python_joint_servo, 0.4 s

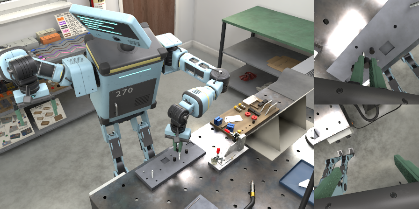R joints 26 122 13 98 126 -103 14, 337 -482 425, 0 0 -100, 0 -100 0, 110. L joints 104 21 -93 97 86 -87 28, 461 52 107, 0 1 -100, -75 -66 -1, 12. Torso joints 469. Base. Camera 1329 -505 1125, -71 37 -59, 48 88 -2
right.servo_j([0.450, 2.137, 0.220, 1.713, 2.197, -1.806, 0.244])
right.gripper.move(0.110)
left.servo_j([1.822, 0.363, -1.616, 1.700, 1.493, -1.514, 0.491])
left.gripper.move(0.012)
torso.move(0.469)
base.move(0.000, 0.000, 0.000)

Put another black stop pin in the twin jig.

right.servo_j([0.450, 2.137, 0.220, 1.713, 2.198, -1.805, 0.245])
left.servo_j([1.773, 0.111, -1.641, 1.462, 1.456, -1.476, 0.511])
left.gripper.move(0.000)
